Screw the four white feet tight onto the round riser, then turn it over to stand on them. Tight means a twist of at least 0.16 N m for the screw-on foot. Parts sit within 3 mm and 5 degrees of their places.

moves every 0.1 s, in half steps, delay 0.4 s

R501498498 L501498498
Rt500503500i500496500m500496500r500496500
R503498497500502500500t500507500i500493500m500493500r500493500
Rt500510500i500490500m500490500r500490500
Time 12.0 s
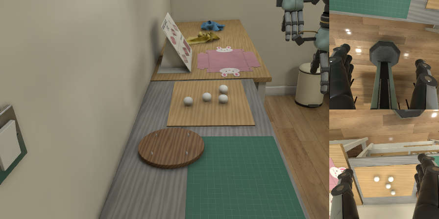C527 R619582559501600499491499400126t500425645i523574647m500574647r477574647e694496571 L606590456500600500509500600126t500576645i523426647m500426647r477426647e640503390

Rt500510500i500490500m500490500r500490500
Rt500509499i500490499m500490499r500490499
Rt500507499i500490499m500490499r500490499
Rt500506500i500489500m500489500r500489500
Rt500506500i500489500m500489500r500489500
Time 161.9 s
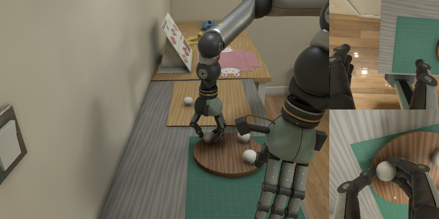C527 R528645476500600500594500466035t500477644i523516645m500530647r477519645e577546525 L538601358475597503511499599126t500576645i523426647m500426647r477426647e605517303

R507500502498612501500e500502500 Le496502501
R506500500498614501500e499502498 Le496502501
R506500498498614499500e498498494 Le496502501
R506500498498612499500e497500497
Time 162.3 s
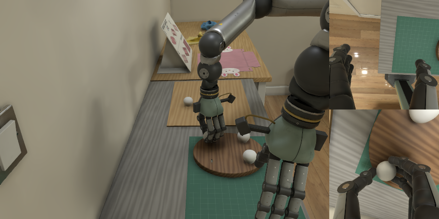C527 R529645477500600500535500406035t500477644i523517645m500530647r477520645e577546526 L538601358475597503511499599126t500576645i523426647m500426647r477426647e605517303

R504500499498614501500e498502494 Le497496503
R503500497500614500500e496506493
R503500497500618500500e495502491
R501500498498618501500e498502494
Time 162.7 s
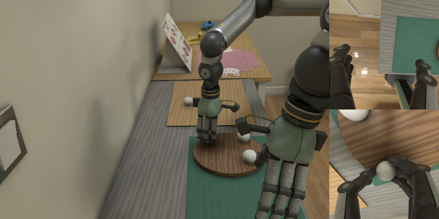C527 R529645476500600500453500412035t500477644i523517645m500530647r477520645e577546526 L538601358475597503511499599126t500576645i523426647m500426647r477426647e605518303

R501500498498616501500t500511497i500499500
R502500499498588501500
R502500501498540501500
R502500501
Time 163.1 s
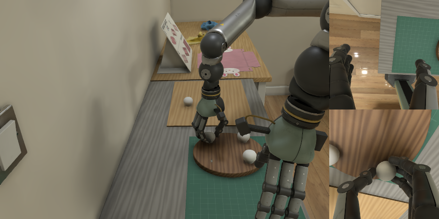C527 R530645475500600501402500479035t500477644i523517645m500530647r477519645e577546525 L538601358475597503511499599126t500576645i523426647m500426647r477426647e605518303

hold
Rt500509498
R502500501500500500500t500504499m500493499r500499500
R502500501500502500500t500500499i500501500m500500501r500501500
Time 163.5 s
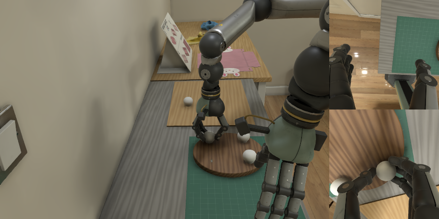C527 R530645475500600500408500538035t500477644i523517645m500530647r477519645e577549526 L538601358475597503511499599126t500576645i523426647m500426647r477426647e605517303

Rt500499500m500501500
R502500501500498500500r500501500
R502500501500484500500t500499500i500502500m500501499r500501500
R502498501500462500500t500498500i500502500r500502500
R501498502500434500500t500494500i500507500m500505499r500507500e495480491
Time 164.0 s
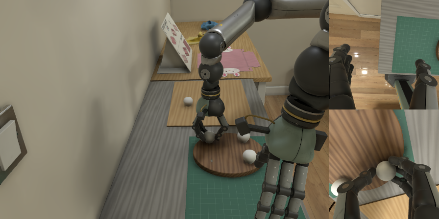C527 R530645475500600500408500540038t500476644i523517645m500531648r477520646e577549526 L538601358475597503511499599126t500576645i523426647m500426647r477426647e605517303

R501498504501408502500t500492500i500512501m500506499r500513500
R499496504501398502500m500504500r500511501
R501498504502392499500i500508501m500501500r500506500
R499498504502392499500t500497501i500504501m500499500r500501501e496472487
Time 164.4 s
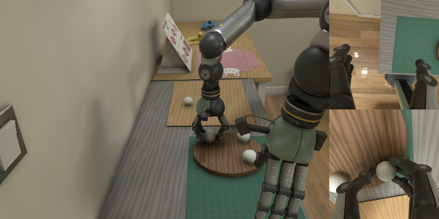C527 R530645475500600500402500521041t500474644i523519645m500532647r477522646e577548526 L538601358475597503511499599126t500576645i523426647m500426647r477426647e605517303

R499500504500392500500m500498500
R501498502500392500500m500497500
R501496502500392500500i500501500m500497500e497470484
R501498502501394502500
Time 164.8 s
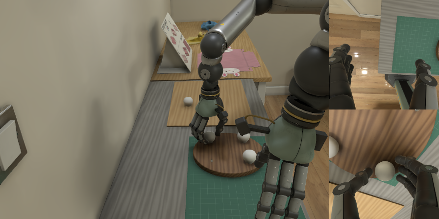C527 R529645475500600500410500456052t500467644i523530646m500537647r477533646e577543524 L538601358475597503511499599126t500576645i523426647m500426647r477426647e605517303

R501498502501392502500
R502500501502390499500m500499500
R501498502502394499500e498488488
R500498500500392500500e499500496
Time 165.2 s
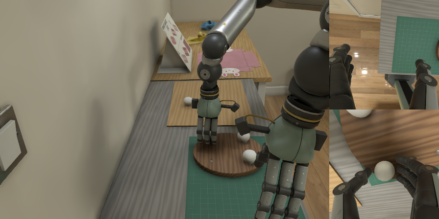C527 R529645476500600500480500402051t500465645i523532646m500534647r477532647e576537522 L538601358475597503511499599126t500576645i523426647m500426647r477426647e605518303

R502500499500390500500e499502498
R502498499501392502500e499502498
R502498499501394502500e499502498
R502498501502392501500e498498494
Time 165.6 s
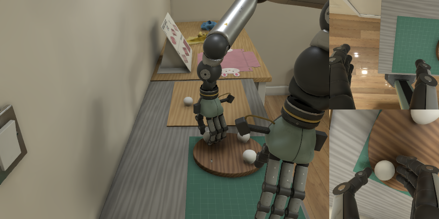C527 R528645476500600500549500413050t500465645i523533646m500533647r477532647e576532519 L538601358475597503511499599126t500576645i523426647m500426647r477426647e605518303

R502500501502392499500e496506495
R502498499500390500500e497508497
R502500499500392500500e499502496
R502498501501390502500e499502496
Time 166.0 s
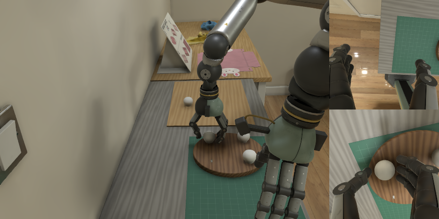C527 R528645475500600500597500477050t500465645i523533646m500533647r477532647e576532519 L538601358475597503511499599126t500576645i523426647m500426647r477426647e605518303

R504498501501394502500e499500496
R504498501500418500500e499500496
R502498501500464500500
hold
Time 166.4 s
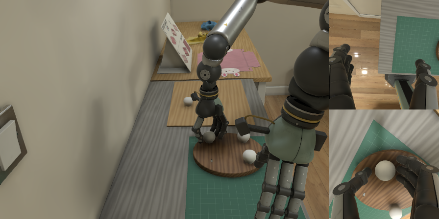C527 R528645475500600500584500555050t500465645i523533646m500533647r477532647e576532519 L538601358475597503511499599126t500576645i523426647m500426647r477426647e605518303

hold
Rt500501500r500499500
R502498501500502500500t500504500i500496500m500496500r500496500
Rt500508500i500493500m500493500r500492500
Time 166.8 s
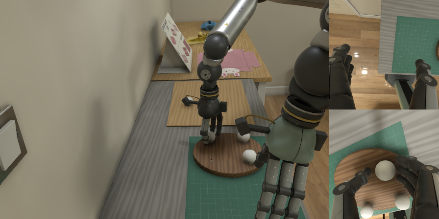C527 R528645475500600500541500591050t500465645i523533646m500533647r477532647e576532519 L538601358475597503511499599126t500576645i523426647m500426647r477426647e605518303

R502500501500504500500t500510500i500490500m500490500r500490500
Rt500511500i500489500r500495500
R502498501500504500500t500506500i500495500m500501500r500494500
R502498501500508500500t500500499i500496500
R501498502500526500500t500511496i500497499m500492498r500495498
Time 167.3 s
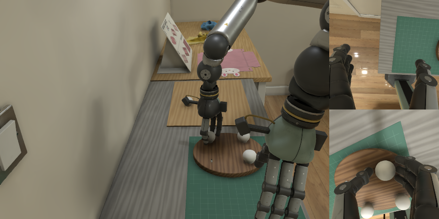C527 R528645475500600500542500591044t500468645i523530646m500530647r477529647e576532519 L538601358475597503511499599126t500576645i523426647m500426647r477426647e605518303

R501498504500548500500t500520492i500492497m500485496r500491497
R500498506500580500500t500528488i500489496m500481495r500488495
R498496507498604501500m500480494
R497496505499614502500i500491497m500478494r500490497
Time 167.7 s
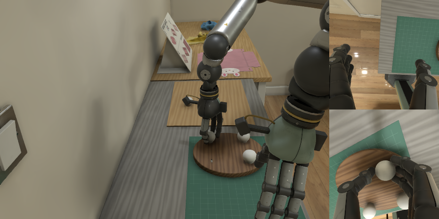C527 R528645475500600500547500588039t500474645i523521646m500530647r477521647e576532519 L538601358475597503511499599126t500576645i523426647m500426647r477426647e605518303

R500496506500618500500
R502496506498618501500t500524490i500492498
R504498505498618501500i500493498r500491497
R506498505498618501500e503524510
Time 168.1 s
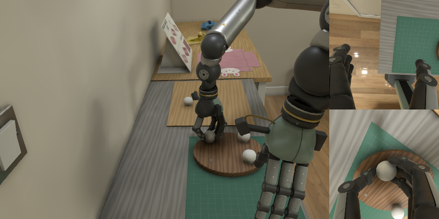C527 R528645476500600500586500551035t500478644i523517645m500530647r477517645e576537521 L538601358475597503511499599126t500576645i523426647m500426647r477426647e605518303

R506498505500620500500t500523491m500479494e499510502
R507496502500620500500e500508500
R506496500500620500500t500522491i500494498e500502500 Le495502504
R506498500498618501500r500492497e501504502
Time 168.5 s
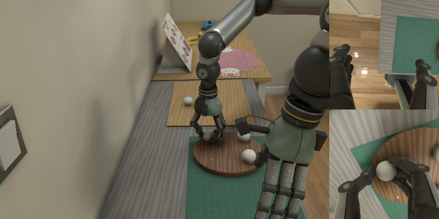C527 R528645477500600500590500457035t500478644i523517645m500530647r477517645e577544525 L538601358475597503511499599126t500576645i523426647m500426647r477426647e605518303

R506500500498616501500e500502500 Le493500504
R508500500500616500500e497504497
R506500498500618500500e496500495
R506502498498616501500e498504499
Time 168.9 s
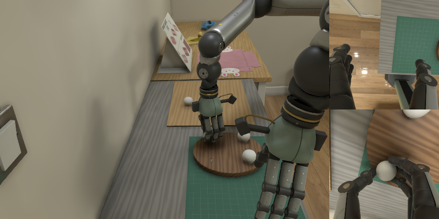C527 R529645477500600500533500406035t500477644i523517645m500530647r477517645e577546526 L538601358475597503511499599126t500576645i523426647m500426647r477426647e605518303

R505502496498614501500e498498494 Le495496504
R503502497500598500500e494484487
R503502497500576500500
R501504498498556501500
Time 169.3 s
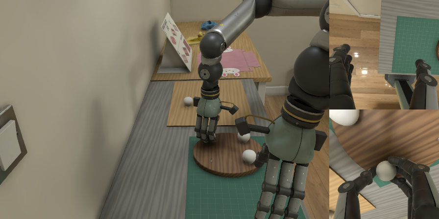C527 R530645477500600500440500420035t500477644i523517645m500530647r477517645e577546526 L538601358475597503511499599126t500576645i523426647m500426647r477426647e605518303

R502504499498540501500e499508498 Le497498503
R502504499500522500500
R502504499500508500500
hold
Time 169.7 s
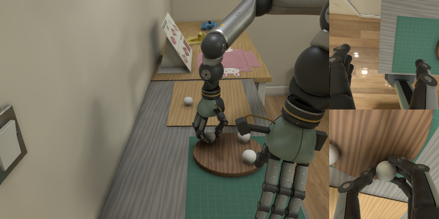C527 R530645476500600501405500469035t500477644i523516645m500530647r477517645e577544525 L538601358475597503511499599126t500576645i523426647m500426647r477426647e604518303

R500504500500502500500
hold
hold
R502502499500504500500
R502502499500508500500
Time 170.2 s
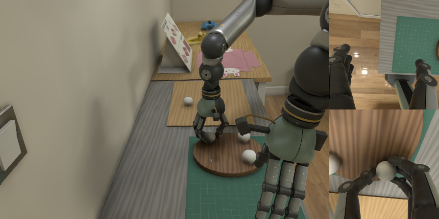C527 R530646476500600500401500487035t500477644i523516645m500530647r477517645e577545525 L538601358475597503511499599126t500576645i523426647m500426647r477426647e605518303

R502502499500520500500
R502502501500532500500
R501502502498538501500
R501502502498538501500
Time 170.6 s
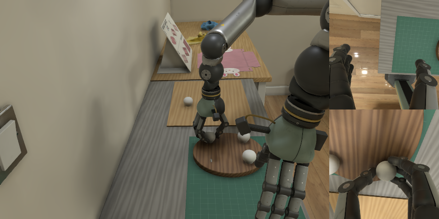C527 R530645476500600501401500488035t500477644i523516645m500530647r477517645e577545525 L538601358475597503511499599126t500576645i523426647m500426647r477426647e605518303

R503502503500524500500
R503502503500510500500
hold
hold
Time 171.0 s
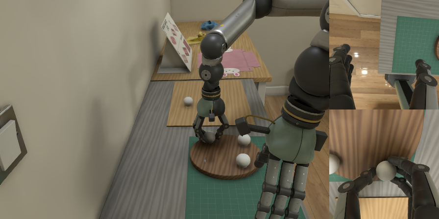C527 R530645475500600500400500507035t500477644i523516645m500530647r477517645e577546525 L538601358475597503511499599126t500576645i523426647m500426647r477426647e605518303

Rt500511497i500498500m500489498r500495499
R503500503t500499500i500499500m500499500r500499500
R503498503i500501500m500501500r500501500
R503498503
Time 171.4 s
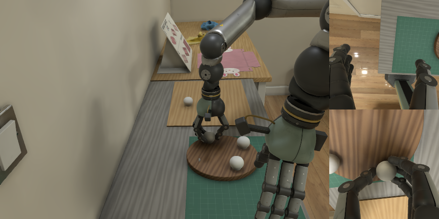C527 R530645475500600500401500517035t500477644i523516645m500530647r477517645e577547526 L538601358475597503511499599126t500576645i523426647m500426647r477426647e605518303

R503496503t500500499i500501500r500501500
R503492503t500499500i500502500m500501500r500501500
R501482502t500495500i500506500m500504500r500505500e498480494
R501468502500494500500t500490500i500515500m500508499r500513500e498460492
R503454503500456500500t500487500i500517501m500508500r500515501e500450494
R503446510500418500500t500491500i500512501m500505500r500511501e504450499
R499454532502402499500t500496501i500505501m500501500e512452513
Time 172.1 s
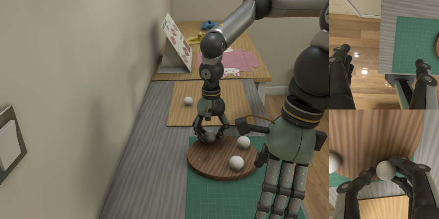C527 R530645475500600500402500517040t500475644i523518645m500532647r477520646e577547526 L538601358475597503511499599126t500576645i523426647m500426647r477426647e605518303

R494466556502398499500t500499500m500498500e517456522
R491482567500400500500e518466526
R490492570500402500500m500497500e517482528
R491498574502398499500m500497500
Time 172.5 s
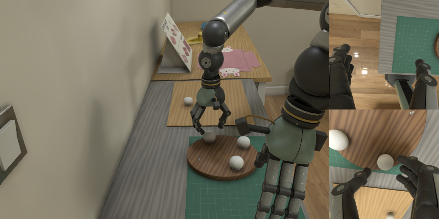C527 R530635477500600500403500476059t500464645i523534646m500540647r477534647e578537526 L538601358475597503511499599126t500576645i523426647m500426647r477426647e605518303

R491500574502398499500m500497500
R489498574501396502500
R491498574501396502500e515478514
R491498574502396499500e509476503
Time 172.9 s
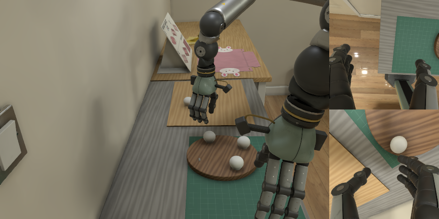C527 R527632491500600500445500416057t500463645i523535647m500538647r477535647e582529532 L538601359475597503511500599126t500576645i523426647m500426647r477426647e605518303

R491498574502396499500e507482502
R491498574501398502500e509490510
R491498572501400502500e509504516
R491498572502400501500e505518517
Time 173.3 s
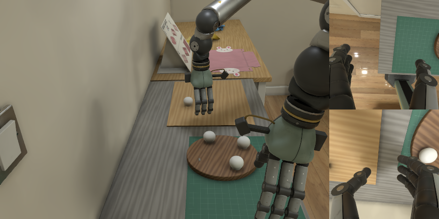C527 R525632505500600500510500401055t500463645i523535647m500536647r477535647e586525537 L538601358475597503511499599126t500576645i523426647m500426647r477426647e605518303

R493500571502402501500e505518515
R493500571502400499500e502512508
R492498569502402499500e499514504
R490500570502400501500e498522507
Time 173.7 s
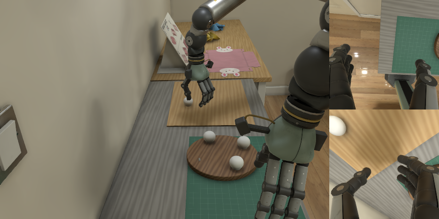C527 R523631523500600500582500442054t500463645i523535647m500536647r477535647e589523540 L538601358475597503511499599126t500576645i523426647m500426647r477426647e605518303

R493502571501402502500e498524507
R493506567500402500500e494530502
R493510561502400501500e489540499
R495514545502402501500e489542497
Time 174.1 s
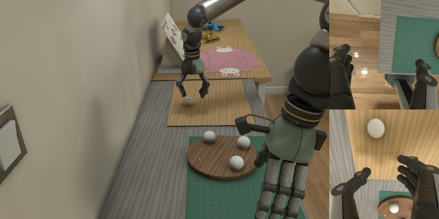C527 R521631537500600500600500503054t500463645i523535647m500536647r477535647e590526543 L538601359475597503511499599126t500576645i523426647m500426647r477426647e605518303

R497514537502400501500e491540497
R499510525500414500500e489530493
R501502510500458500500
hold
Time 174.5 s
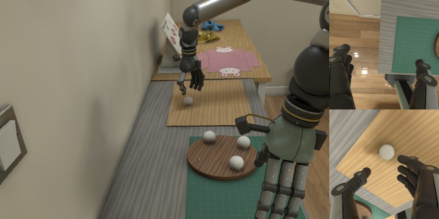C527 R518633552500600500565500576054t500463645i523535647m500536647r477535647e590532544 L538601359475597503511500599126t500576645i523426647m500426647r477426647e605518303

hold
R504498499
R502508499
R499526496
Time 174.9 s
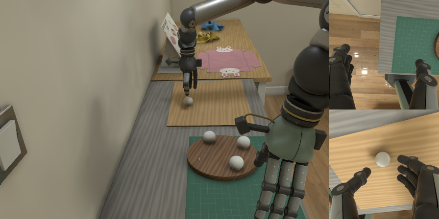C527 R518635557500600500523500597054t500463645i523535647m500536647r477535647e588537544 L538601359475597503511500599126t500576645i523426647m500426647r477426647e605518303

R498540494
R499544496
R501542498
R502532499
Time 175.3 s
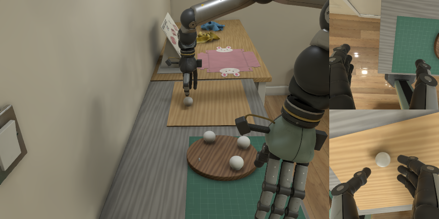C527 R518636557500600500523500597054t500463645i523535647m500536647r477535647e588537544 L538601359475597503511499599126t500576645i523426647m500426647r477426647e605518303

R502520499
R502510499
hold
hold
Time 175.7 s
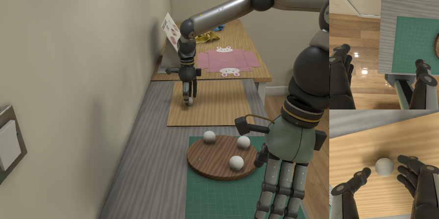C527 R517646556500600500523500597054t500463645i523535647m500536647r477535647e586543542 L538601359475597503511500599126t500576645i523426647m500426647r477426647e605518303

R504496501
hold
hold
hold
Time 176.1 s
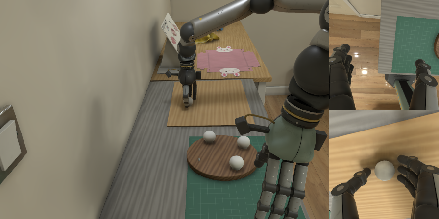C527 R517649556500600500523500597054t500463645i523535647m500536647r477535647e586545541 L538601359475597503511500599126t500576645i523426647m500426647r477426647e605518303

hold
R504498499
hold
R504498499
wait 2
Rt500501500i500498500m500498500r500499500
R502498499502502499500t500505500i500495500m500495500r500495500
Rt500508500i500492500m500491500r500492500
R504498499500502500500t500511500i500490500m500489500r500489500
